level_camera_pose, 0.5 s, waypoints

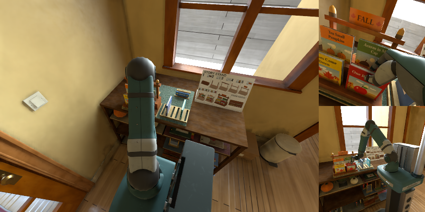R -102 687 699, -34 87 35, 41 -20 89, 2, tips 16 34 124, 16 58 126, 6 45 63. Base. Head -70 47. Camera 843, 0 73 68, 100 0 0
R475672425466587535541480589002t500500500i500500500m500500500 B500500500 E500500

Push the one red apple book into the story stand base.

R473673426465587536541480589000t500501499i500499500
